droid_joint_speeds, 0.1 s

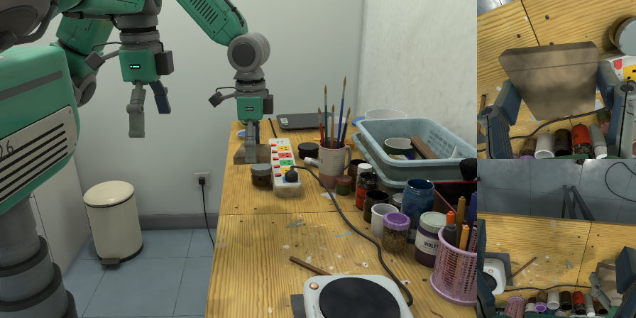R joints 124 5 88 102 124 85 -85, 326 41 262, 0 0 -100, 0 100 0, 116. L joints 150 -4 9 107 -1 -43 11, 482 210 142, 0 0 -100, -2 100 0, 74. Torso joints 237. Base. Camera 588 -580 470, -16 90 -40, 99 15 -5

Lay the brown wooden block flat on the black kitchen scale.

[0.01, 0.07, 0.01, 0.08, 0.00, -0.02, 0.02, 0.00, 0.03, -0.05, 0.03, 0.01, 0.02, -0.01, 0.03, 0.48, 0.000, 0.080, 0.262, 0.00]
